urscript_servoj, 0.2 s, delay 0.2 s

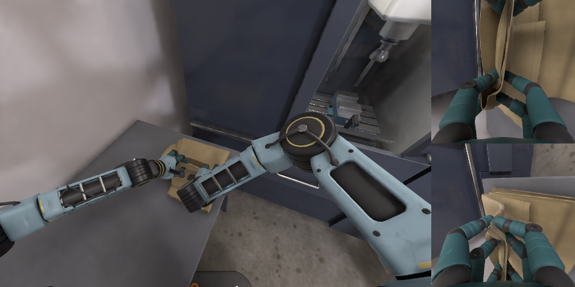R joints 87 -7 -128 92 -136 79 142, 477 24 317, 70 -17 -69, -63 31 -71, 0, tips 18 -21 129, 19 -7 122, -19 8 134, -19 -7 133. L joints 40 55 -71 109 28 -36 47, 526 144 318, 62 -37 -69, -66 22 -71, 0, tips 19 3 131, 19 -12 134, -19 -21 129, -19 -5 122. Torso joints 819. Base. Head 0 49. Camera 132 2 897, 66 0 -75, 0 -100 0
servoj([1.5258, -0.1258, -2.2397, 1.5973, -2.3818, 1.3858, 2.4795]) # right
rq_move(255) # right
set_thumb([0.018, -0.021, 0.129]) # right
set_index([0.019, -0.007, 0.122]) # right
set_middle([-0.019, 0.008, 0.134]) # right
set_ring([-0.019, -0.007, 0.133]) # right
servoj([0.6960, 0.9526, -1.2443, 1.8956, 0.4910, -0.6358, 0.8260]) # left
rq_move(255) # left
set_thumb([0.019, 0.003, 0.131]) # left
set_index([0.019, -0.012, 0.134]) # left
set_middle([-0.019, -0.021, 0.129]) # left
set_ring([-0.019, -0.005, 0.122]) # left
set_torso([0.819])
set_base([0.000, 0.000, 0.0000])
set_head([-0.0004, 0.8513])

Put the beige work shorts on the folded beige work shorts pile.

servoj([1.4627, -0.1430, -2.2432, 1.5733, -2.4253, 1.4127, 2.4957]) # right
set_thumb([0.019, 0.000, 0.120]) # right
set_index([0.019, -0.025, 0.109]) # right
set_middle([-0.019, -0.038, 0.096]) # right
set_ring([-0.019, 0.038, 0.095]) # right
servoj([0.6418, 0.9639, -1.2418, 1.8937, 0.4282, -0.6010, 0.8572]) # left
set_thumb([0.018, -0.027, 0.111]) # left
set_index([0.019, 0.036, 0.096]) # left
set_middle([-0.019, 0.007, 0.115]) # left
set_ring([-0.019, -0.021, 0.110]) # left
set_torso([0.821])
set_base([0.000, 0.000, -0.0004])
